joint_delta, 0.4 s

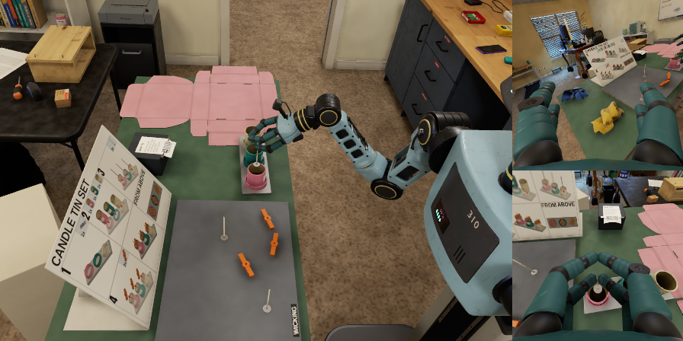R joints 1 18 26 133 26 -84 88, 497 -395 185, 82 -9 -56, -10 -100 1, 0, tips 19 -6 131, 19 8 130, -19 8 131, -19 -8 131. L joints -9 11 55 144 -89 85 -137, 381 308 286, 82 -55 -16, -58 -78 -24, 112, tips 19 66 131, 19 -66 131, -19 -66 131, -19 66 131. Torso joints 712. Base. Camera 557 478 920, -5 -71 -70, -100 3 5

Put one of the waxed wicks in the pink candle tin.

R489493501500494512498500t500501500i500498499m500497498r500503499 B500500500
